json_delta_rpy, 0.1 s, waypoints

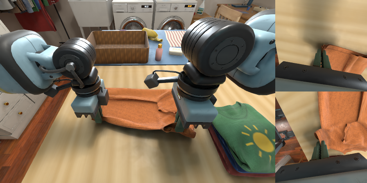R 364 -108 888, -16 -1 -99, 99 -1 -16, 3. L 411 133 838, -15 0 -99, 99 -2 -15, 4. Base. Camera 232 1 1173, 67 1 -74, 2 -100 0

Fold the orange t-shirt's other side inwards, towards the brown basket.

{"right": {"position": {"x": 33.8, "y": -0.6, "z": 9.4}, "rotation": {"roll": 0.0, "pitch": 6.4, "yaw": -0.4}, "grip": 0.02}, "left": {"position": {"x": 9.0, "y": -0.4, "z": 3.3}, "rotation": {"roll": 0.3, "pitch": 6.4, "yaw": 0.0}, "grip": 0.02}, "base": {"forward": 0.3, "left": 0.1, "turn_left": 0.0}}
